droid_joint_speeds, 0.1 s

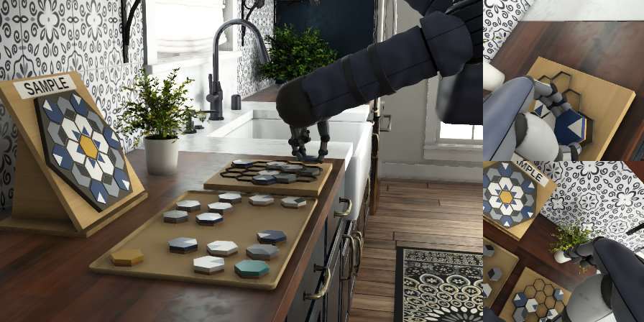R joints 127 14 -84 101 91 -96 87, 440 35 1329, 0 0 -100, 100 0 0, 96, tips 15 -12 123, 21 106 124, 4 106 125, -13 107 122, -28 104 102. L joints 66 0 -90 101 31 -84 74, 419 -167 966, 0 0 -100, -89 46 0, 41, tips 14 -18 124, 24 -74 125, 7 -74 125, -10 -42 56, -22 -41 51. Torso joints 778. Camera 149 1341 1283, 28 -94 -21, -96 -28 0

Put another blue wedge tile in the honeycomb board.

[0.00, -0.01, 0.00, -0.01, 0.00, 0.00, 0.00, 0.00, 0.000, 0.000, 0.000, 0.000, 0.000, 0.000, 0.000, 0.000, 0.000, 0.000, 0.000, 0.000, 0.000, 0.000, 0.000, -0.08, 0.02, -0.07, -0.05, -0.09, 0.09, 0.01, 0.72, 0.000, 0.000, 0.000, 0.000, 0.000, 0.000, 0.000, 0.000, 0.000, 0.000, 0.000, 0.000, 0.000, 0.000, 0.000, 0.000]
